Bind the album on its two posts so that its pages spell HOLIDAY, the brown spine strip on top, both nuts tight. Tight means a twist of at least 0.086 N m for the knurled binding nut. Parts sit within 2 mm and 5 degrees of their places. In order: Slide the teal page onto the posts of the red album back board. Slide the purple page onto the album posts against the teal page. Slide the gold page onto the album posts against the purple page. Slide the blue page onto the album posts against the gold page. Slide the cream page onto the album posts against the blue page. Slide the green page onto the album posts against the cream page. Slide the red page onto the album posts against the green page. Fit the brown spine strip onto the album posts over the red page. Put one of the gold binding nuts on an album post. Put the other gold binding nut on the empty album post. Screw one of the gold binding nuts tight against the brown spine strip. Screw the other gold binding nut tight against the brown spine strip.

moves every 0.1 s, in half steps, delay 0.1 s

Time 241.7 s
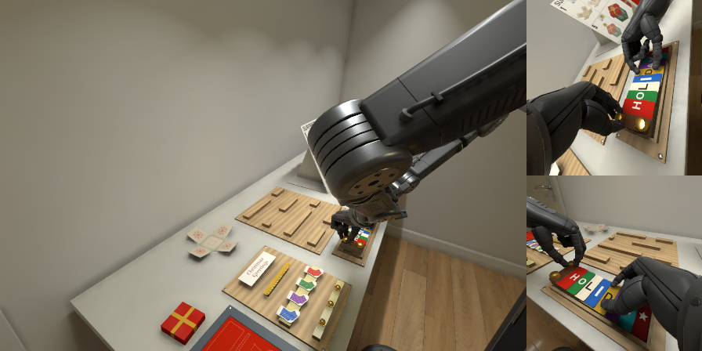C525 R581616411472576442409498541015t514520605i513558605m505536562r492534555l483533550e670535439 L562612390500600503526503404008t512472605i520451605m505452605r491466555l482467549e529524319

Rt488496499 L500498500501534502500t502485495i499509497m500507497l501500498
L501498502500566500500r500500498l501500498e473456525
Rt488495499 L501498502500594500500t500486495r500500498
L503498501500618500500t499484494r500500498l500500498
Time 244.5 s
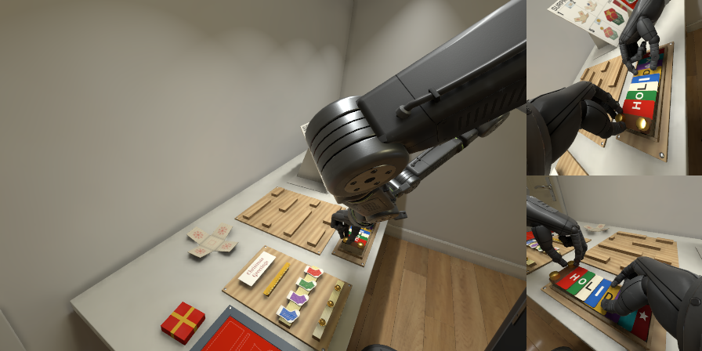C525 R581616411472576442409498541015t514520604i512558605m505536562r492534555l483533550e670536440 L562612390500600503523503403012t513476605i521452606m506452606r492466555l482467550e528523320

L499500498501500502500t501487496i498505497m499504497r500500498l500500498
L499500496500514500500t502480493i498508496m499507496
L499500498500532500500t502480493i498510496m500508496r500500497
L500500500500562500500i498511495m500508496l500500498e475456524
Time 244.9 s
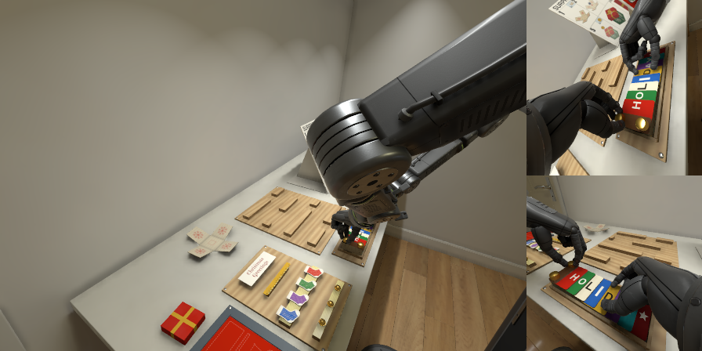C525 R581616411472576442409498541015t514520604i513558605m505536562r492534555l483533550e670536440 L562612390499600503520504402007t513473604i520452605m505453604r492466554l482467549e528524319

L500500500500588500500r500500498
L500498500500602500500t500481493m499506497r500500498l501500498
L502498499500598500500t498481493m500505498r500500498l501500498
L502498499500578500500
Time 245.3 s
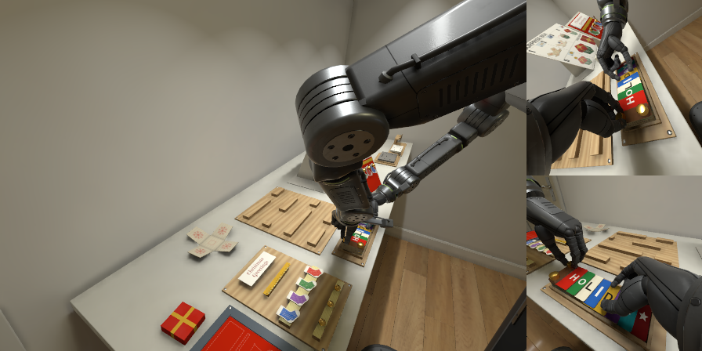C525 R581616411472576442409498541015t514520604i513558605m505536562r492534555l483533550e670535440 L562612390501600504468504405006t515473604i521451605m505456603r492466551l483467547e524515325

L501498497499552498500t498481493i497513495m500502500r500500498l500500498
L501498497497528499500
hold
Lt498483493i496515494m500500499r499499498l500499499
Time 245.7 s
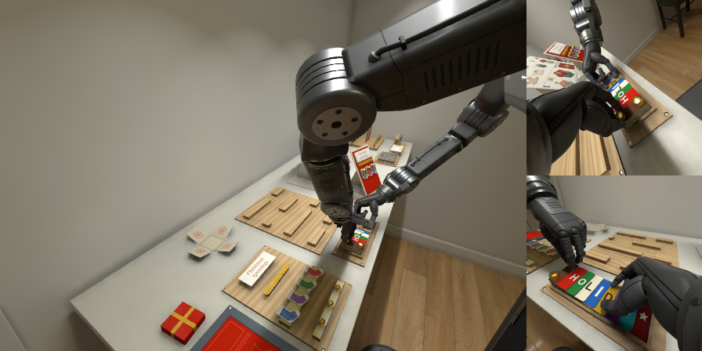C525 R581616411472576442409498541015t514520604i513558605m505536562r492534555l483533550e670535439 L562612390502600503440503420004t515471604i522450606m505458603r492466549l482467545e523511332

hold
hold
L503498501500490500500t498492497i497507497m500501500
L503498501500478500500t500501500i499500500r501501501l500501501
L503498501502460499500t500501500i500499500m500499500
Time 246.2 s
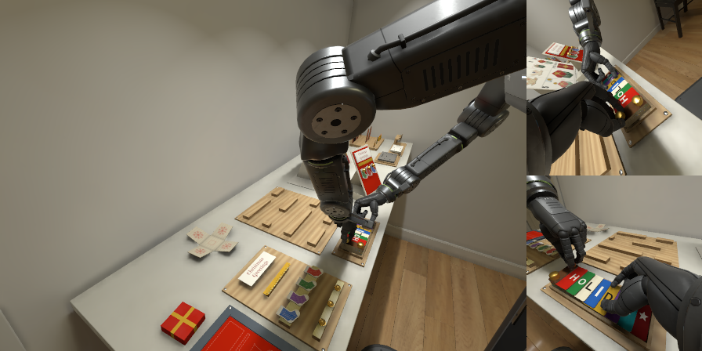C525 R581616411472576442409498541015t514520604i513558605m505536562r492534555l483533550e670535439 L562612390502600502441503419004t514471604i523451606m504457603r491466548l482466544e524510332

L502498499502446499500t500501500i500498500m500498500
L503498498500436500500t500500499i500497500m500497501e502528460
L502498496500432500500t500501500i500497500m500496501
L502500499500432500500t500504500i499495500m500490501r499500502l500500501
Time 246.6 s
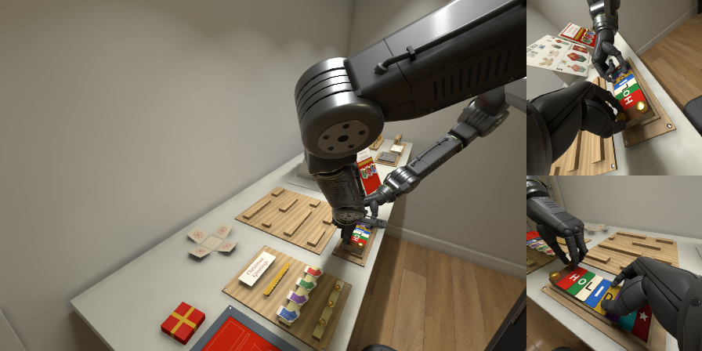C525 R581616411472576442409498541015t514520604i513558605m505536562r492534555l483533550e670535439 L562612390501600503467504406010t514475604i522449606m504455603r492467549l482467545e524514326

L502500499500432500500t499501501i498505500m501495502r499500507l500501505e521542467
L499500498501434502500m501497502
L501500497501440502500m501498501
L501500497501460502500t499500500i499507500
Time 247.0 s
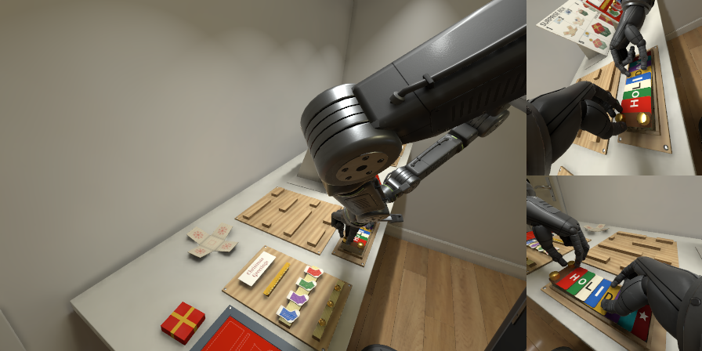C525 R581616411472576442409498541015t514520604i513558605m505536562r492534555l483533550e670535439 L562612390500600503509503400015t513477605i521450606m505448605r492467554l482468549e527521320

Lt499497499i499504499m500501499
L499500498t500490497i498505497m500506498r500499499l501499500
L499500498500502500500t501484495i498508495m499509497r500500498l501499498
L499500498500516500500t502482494i498509495m499508497r500500497e489486509
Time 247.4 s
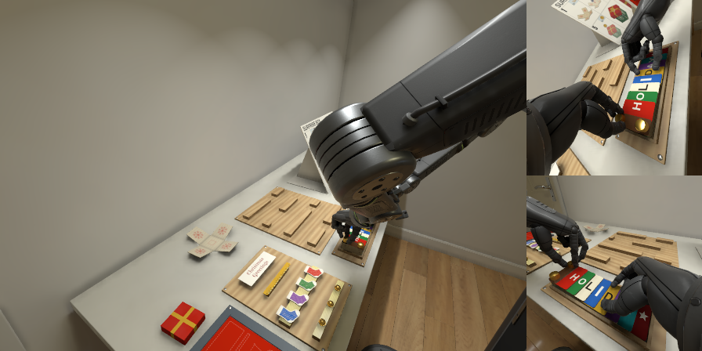C525 R581616411472576442409498541015t514520604i513558605m505536562r492534555l483533550e670535439 L562612390499600504526504404011t512475604i520453607m505449605r491466555l482468550e529525318

L497498499500534500500t502481493i498511495m500507497
L498498501500566500500t502481493i497512495m500506497r500500498l500500498
L499498503500594500500r500500498
L501498502500618500500r500500498l500500498
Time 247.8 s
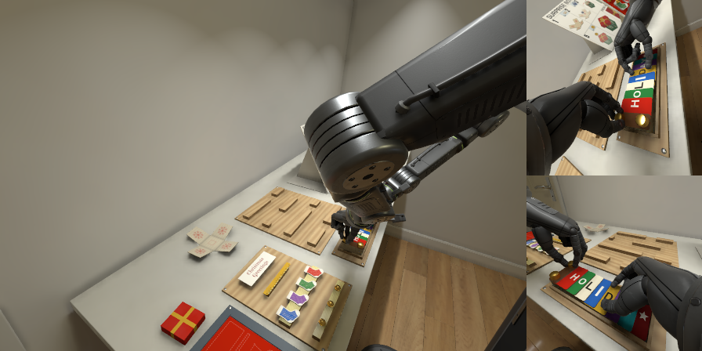C525 R581616411472576442409498541015t514520604i513558605m505536562r492534555l483533550e670535439 L562612390500600504507504400007t514472604i521453606m505453603r492466552l482467547e527521320

L500498500500630500500t498481493m500504498r500500498l500499498
L501498497500624500500
L501496497497610499500t494481493m500502500r500500498l500499498e513472571
L501498497497582499500
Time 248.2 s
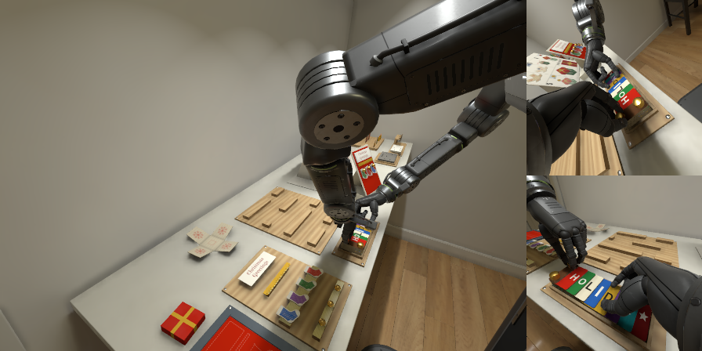C525 R581616411472576442409498541015t514520604i513558605m505536562r492534555l483533550e670535440 L562612390502600504437504422006t517472604i520451606m505456602r492466550l482466545e524511333

L501498497497556499500t493484494m500499501r500499498l500499498
Ri500501500 L501498497498530501500t494486495i497513495m501497501e508504512
Lt494485494i497515494m501498501
L502498496t501485494i496517493m500500499r500499499
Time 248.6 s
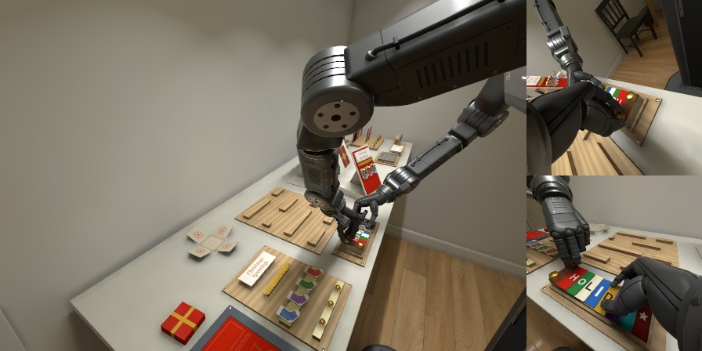C525 R581616411472576442409498541015t514520604i513558605m505536562r492534555l483533550e670536439 L562612390503600502412504453004t511470603i521450606m504456603r492466548l482465543e526510339

Rt488499499 Lt504486495m500502499
Lt508488496i496519493m500505498r500499499
Lt507491498i499515495m500503499
L499498496500494500500t502497500i501505499m500501500
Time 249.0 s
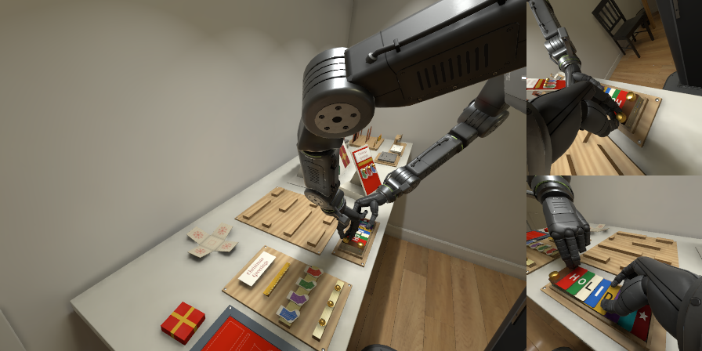C525 R581616411472576442409498541015t514520604i513559605m505536562r492534555l483533550e670536439 L562612390503600501411503455000t506466602i518451606m505457603r492465547l482465543e526510339

Ri500499500 L498498494500490500500t500500499i500499499m500498500r500501500
L498498494500486500500t500501499i499498499m500497500
L499494496500484500500t501498499i499502499m500501499e492500481
L499482496499488498500t501499500i500502500m500501500
